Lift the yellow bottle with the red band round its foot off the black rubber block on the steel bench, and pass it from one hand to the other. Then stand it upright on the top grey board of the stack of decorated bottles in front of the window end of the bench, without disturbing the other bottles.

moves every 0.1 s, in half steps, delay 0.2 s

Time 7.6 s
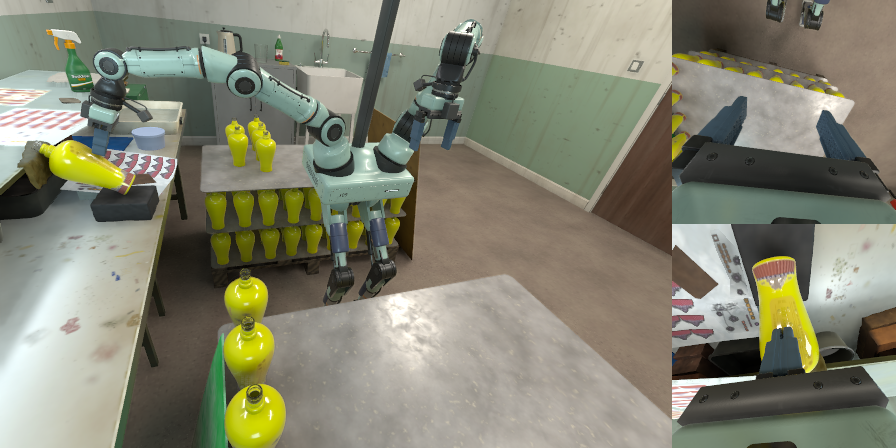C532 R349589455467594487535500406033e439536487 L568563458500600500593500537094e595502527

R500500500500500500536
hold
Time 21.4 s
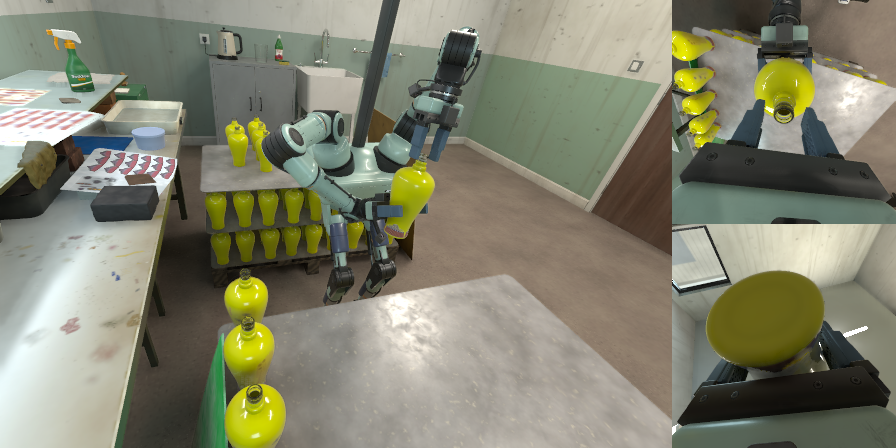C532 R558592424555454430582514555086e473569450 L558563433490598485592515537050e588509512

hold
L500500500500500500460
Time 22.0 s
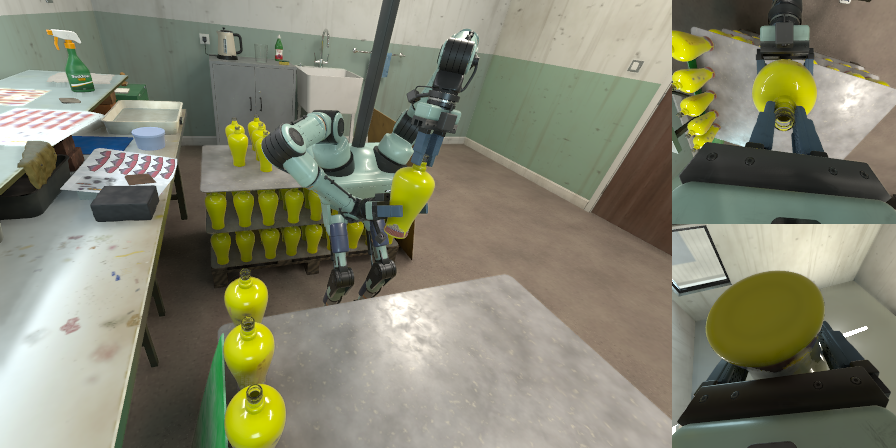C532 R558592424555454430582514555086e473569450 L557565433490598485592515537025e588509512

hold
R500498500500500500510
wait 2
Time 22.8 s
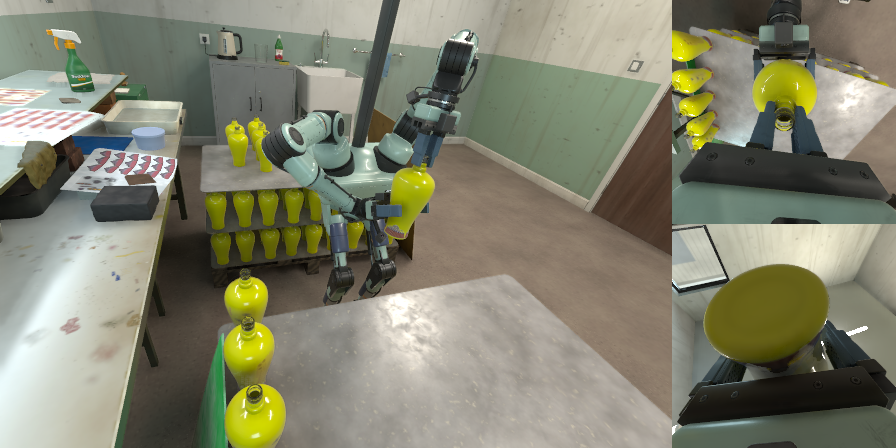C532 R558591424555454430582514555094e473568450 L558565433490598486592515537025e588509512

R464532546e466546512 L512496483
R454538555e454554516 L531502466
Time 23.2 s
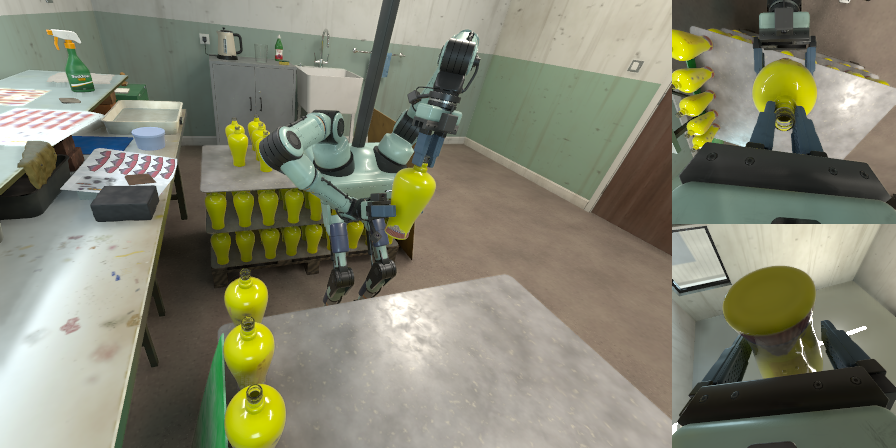C532 R554595430555454430582514555094e469573451 L559565431490598486592515537025e588511511

R471524539e459550523 L604532433503500494500
R482516526e472534516 L618546445505500493500
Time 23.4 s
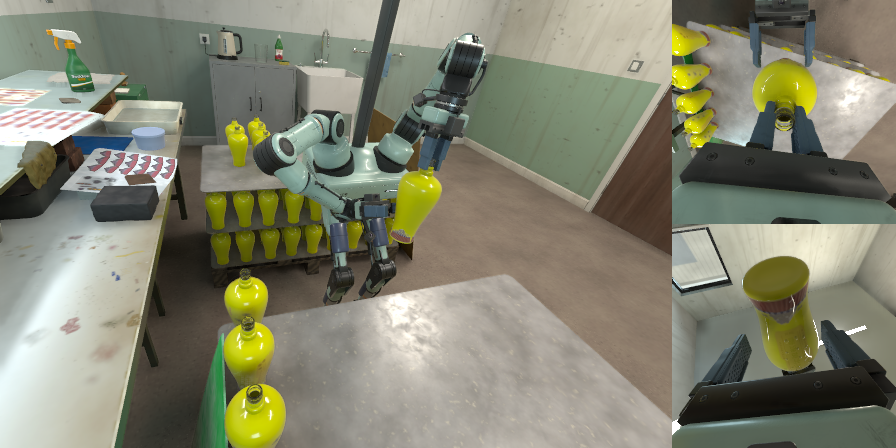C532 R550598434555454430582514555094e465578453 L564566426491599486592514537025e588514507

R490508513 L624558462505502491500
L624568478505502491500
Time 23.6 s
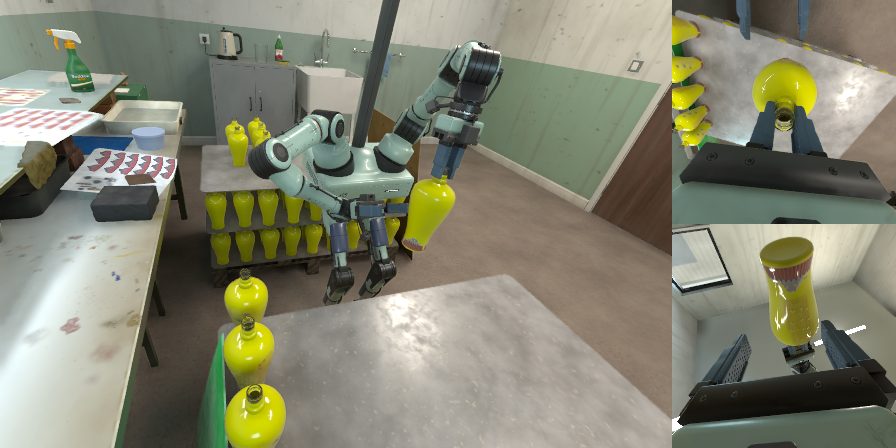C532 R548600437555454430582514555094e462581454 L572570421492599487592512537025e589518502

L620580490505502491500
L607592496505500491500
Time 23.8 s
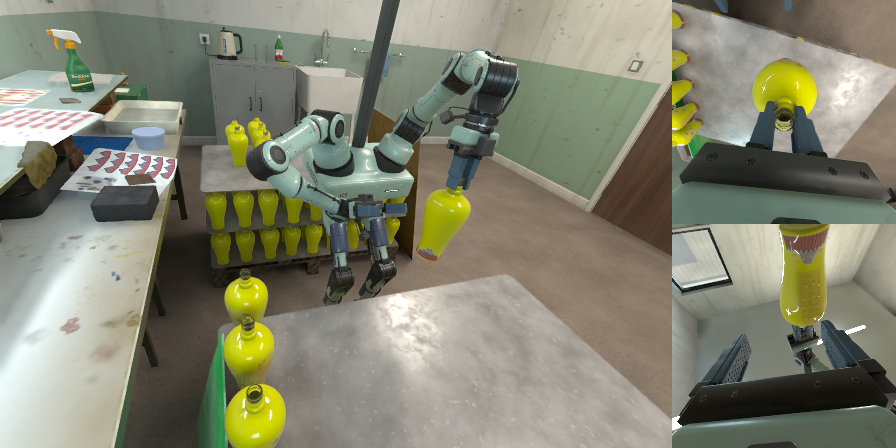C532 R548600437555454430582514555094e461582455 L582575419495599489592509537025e592522499

L595606500505500491500
L576618502505500491500
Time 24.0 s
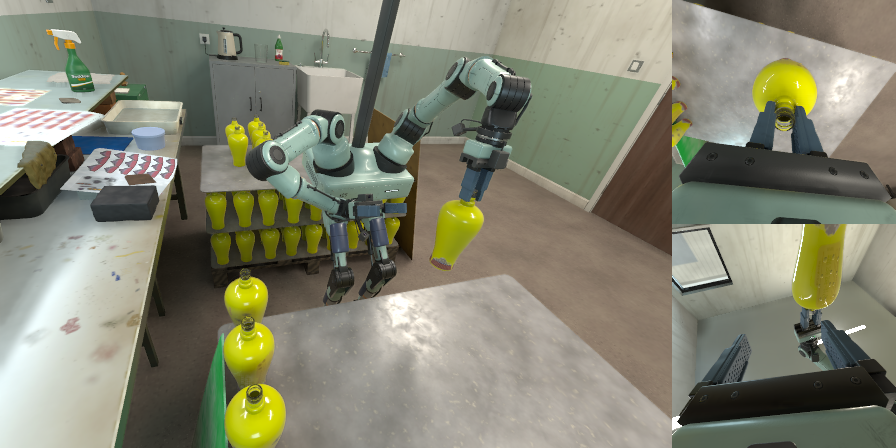C532 R548600437555454430582514555094e461582455 L591581418497599490593506537025e595524499

L560628502505500493500
L544630502505500495500
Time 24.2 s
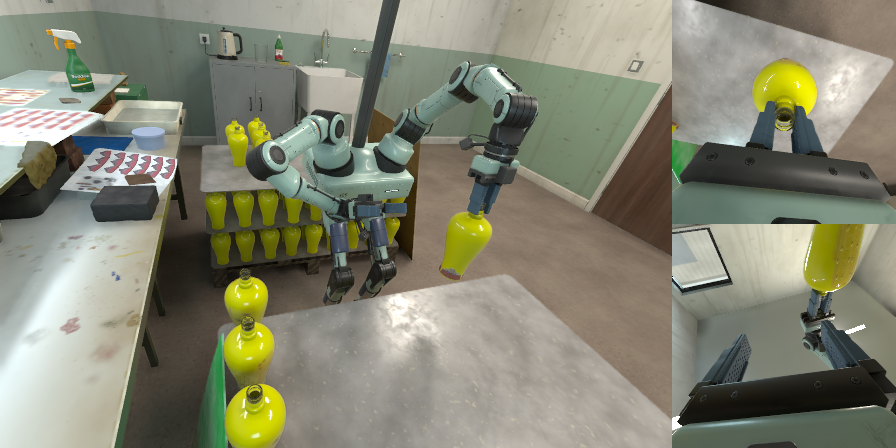C532 R548600437555454430582514555094e461582455 L597590418500600491593503537025e598526498

L530628502
L520614503
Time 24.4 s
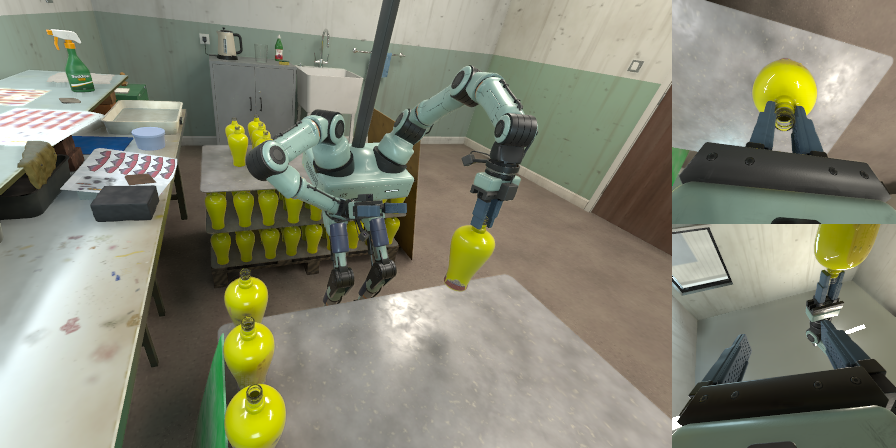C532 R548600437555454430582514555094e461582455 L601600418501600493593501537025e599529496

L512598502
L506574503
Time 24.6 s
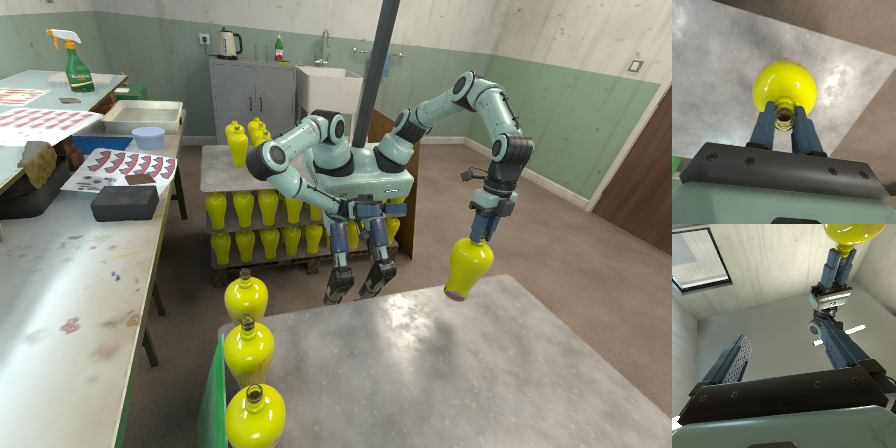C532 R548600437555454430582514555094e461582455 L603610418502600493593501537025e600532494

L504552501
L502532502
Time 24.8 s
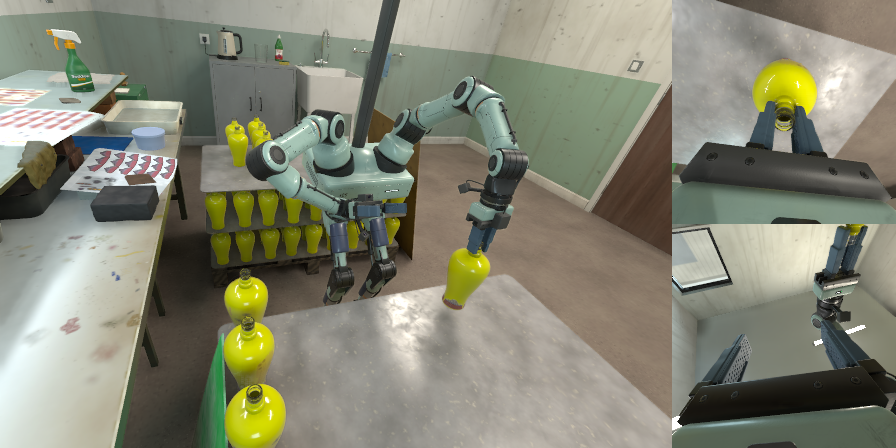C532 R548600437555454430582514555094e461582455 L604617418502600493593501537025e601534493

hold
hold
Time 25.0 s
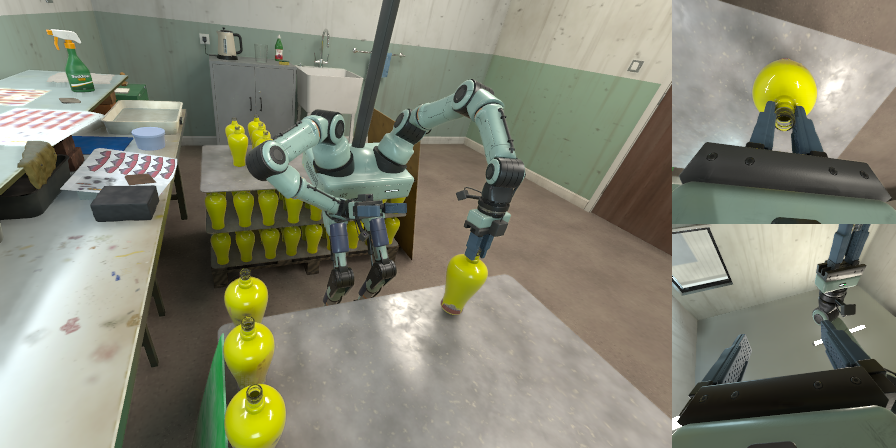C532 R548600437555454430582514555094e461582455 L604620418502600493593501537025e601535492

hold
hold
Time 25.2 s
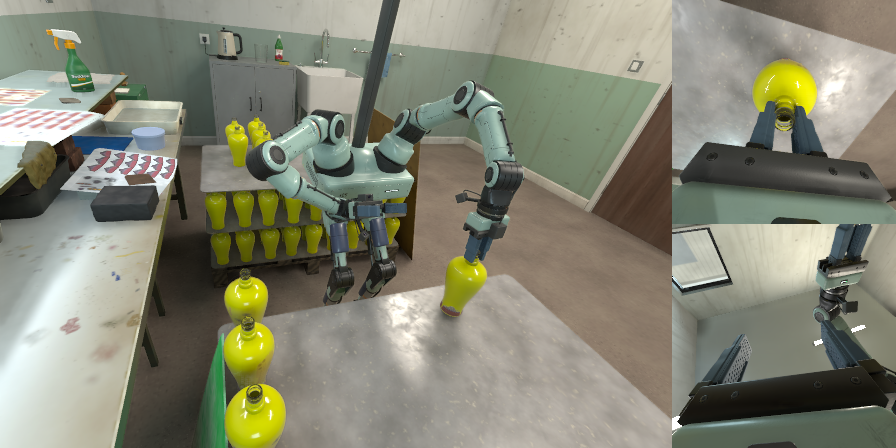C532 R548600437555454430582514555094e461582455 L604621418502600494593500537025e601536492

hold
hold
L498494500
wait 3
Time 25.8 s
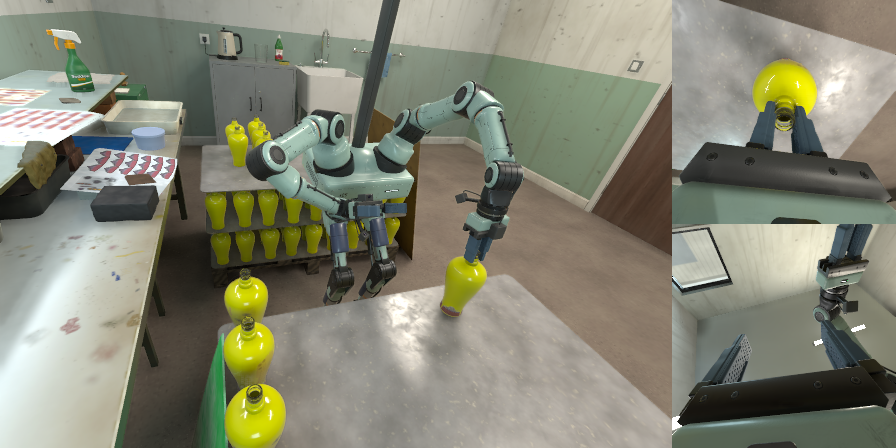C532 R548600437555454430582514555094e461582455 L604621418502600494593500537025e601536492

hold
L500498500
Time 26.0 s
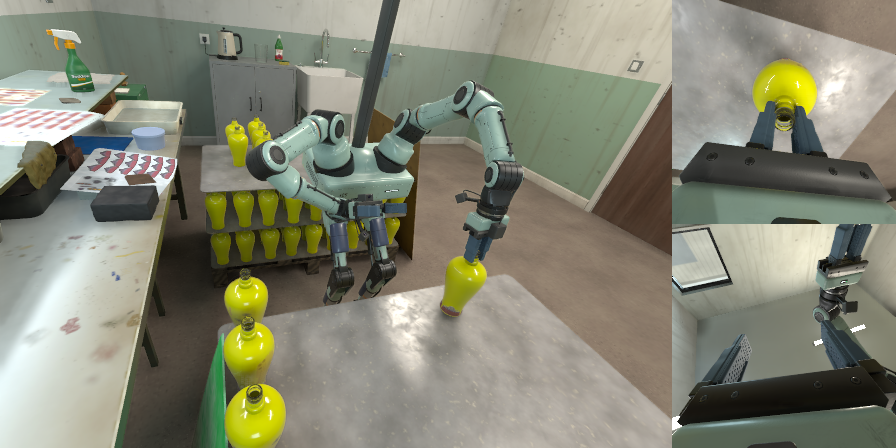C532 R548600437555454430582514555094e461582455 L604621418502600494593500537025e601536492

L500502500
L500506500
L500510500
L500510500
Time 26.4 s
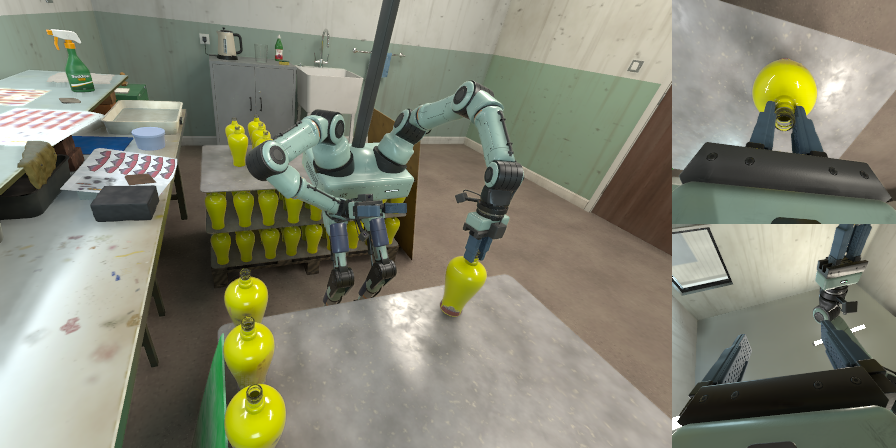C532 R548600437555454430582514555094e461582455 L604621418502600494593500537025e601536492

L500510500
L500510500
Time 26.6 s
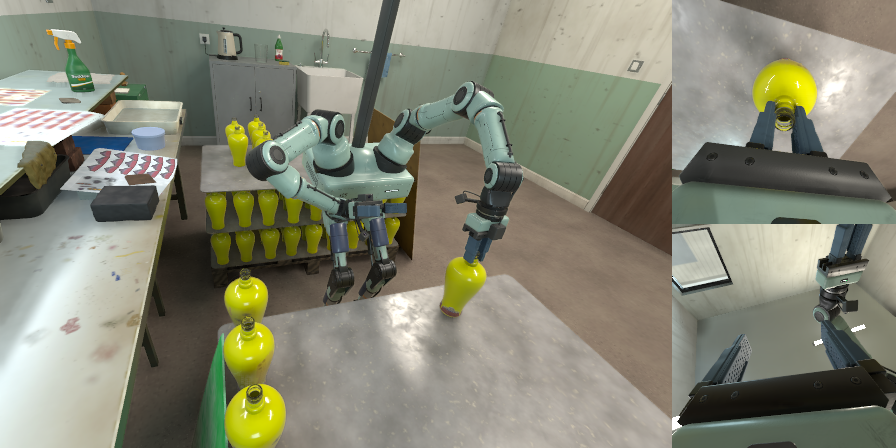C532 R548600437555454430582514555094e461582455 L604622418502600494593500537025e601536491

L500510502
L500510502
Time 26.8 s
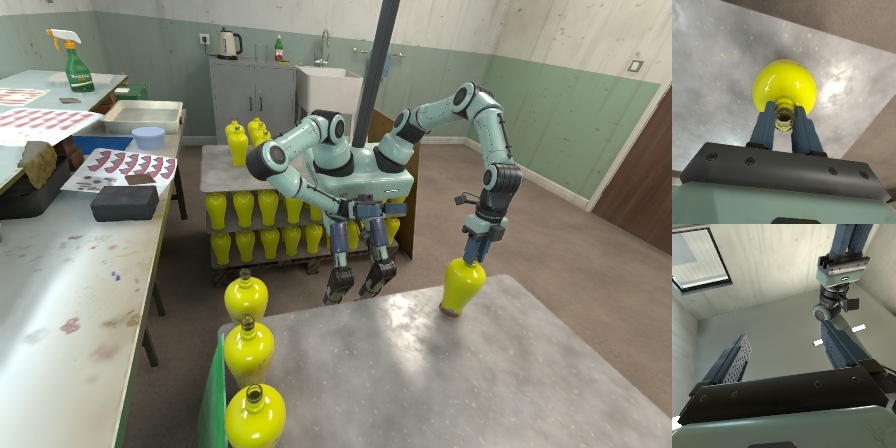C532 R548600437555454430582514555094e461582455 L604623418502600494593500537025e601537491

L500510502
L502514500
